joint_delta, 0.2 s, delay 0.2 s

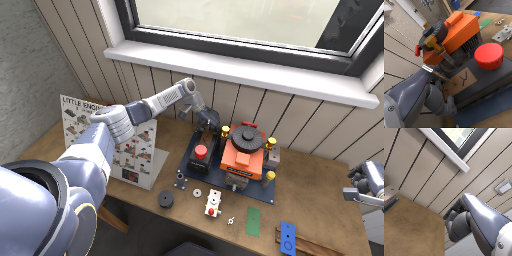R joints 98 67 -106 116 18 -37 52, 483 -365 188, 41 -6 -91, 91 -10 41, 0, tips 21 44 80, 17 48 125, 6 44 74, -10 40 66, -22 38 60. L joints 21 68 -79 38 106 -71 -84, 595 112 78, 0 0 -100, 1 100 0, 25, tips 17 -19 107, 17 -75 107, 6 -44 68, -10 -40 61, -21 -40 55. Torso joints 620. Base. Camera 106 24 690, 61 21 -76, 32 -95 0

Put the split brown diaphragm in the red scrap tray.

Rt500500500i499501500m500500501r500500500l500500500 L504501499509497498506485t501489497i502511497m500500496r500499496l500500497 B500500500
